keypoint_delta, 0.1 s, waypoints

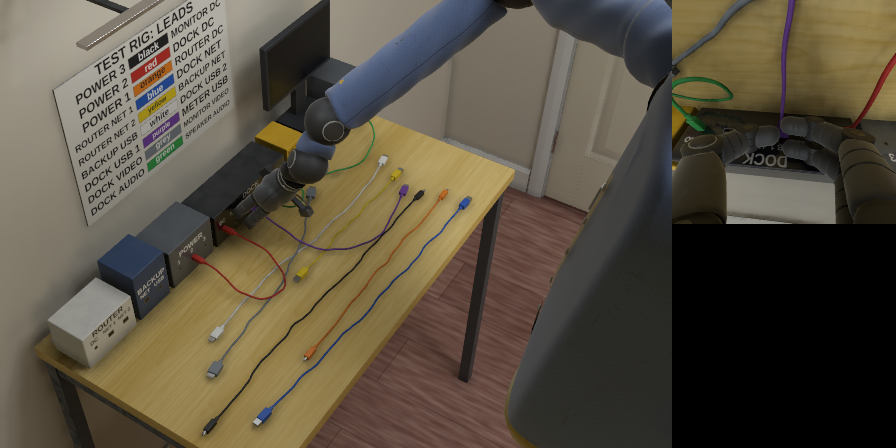R -172 1325 1428, -47 79 39, -58 5 -81, 2, tips 0 -17 160, 15 5 158, -15 10 158. Base. Camera 1370, 0 69 72, 100 0 0

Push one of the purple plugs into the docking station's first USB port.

R495498504496501495501500502t500506496i500497500m500500500 B500500500
